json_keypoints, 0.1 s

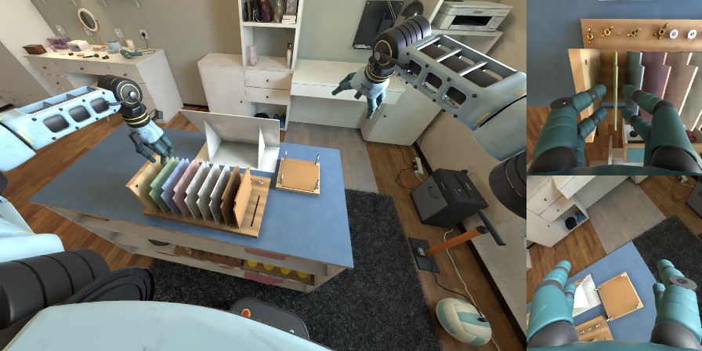R 732 -98 1156, 62 4 -79, -33 -89 -30, 112, tips 19 -66 131, 19 66 131, -19 66 131, -19 -66 131. L 446 489 1006, 0 0 -100, 9 -100 0, 20, tips 19 18 131, 19 -18 131, -19 -18 131, -19 18 131. Base. Head 17 50. Camera 128 25 1424, 62 19 -76, 29 -96 0
{"right": {"points": [658.3, -102.7, 1250.4, 754.1, -39.4, 1176.0, 710.6, -157.1, 1136.2], "thumb": [18.6, -66.0, 131.1], "index": [18.6, 65.9, 131.1], "middle": [-18.6, 65.8, 131.2], "ring": [-18.6, -65.8, 131.2]}, "left": {"points": [445.8, 489.1, 1125.8, 447.5, 469.1, 1005.8, 444.1, 509.4, 1005.9], "thumb": [18.6, 18.2, 131.2], "index": [18.6, -18.4, 130.9], "middle": [-18.6, -17.9, 131.4], "ring": [-18.6, 18.0, 131.1]}, "base": [0.0, 0.0, 0.000], "head": [0.295, 0.866]}

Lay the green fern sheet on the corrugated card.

{"right": {"points": [658.2, -102.7, 1250.4, 754.0, -39.3, 1176.0, 710.5, -157.1, 1136.2], "thumb": [18.6, -65.8, 131.2], "index": [18.6, 65.7, 131.2], "middle": [-18.6, 65.7, 131.2], "ring": [-18.6, -65.7, 131.2]}, "left": {"points": [446.4, 488.8, 1123.0, 448.1, 469.2, 1002.9, 444.7, 509.1, 1003.0], "middle": [-18.6, -17.8, 131.4], "ring": [-18.6, 17.7, 131.0]}, "base": [0.0, -0.1, 0.000]}
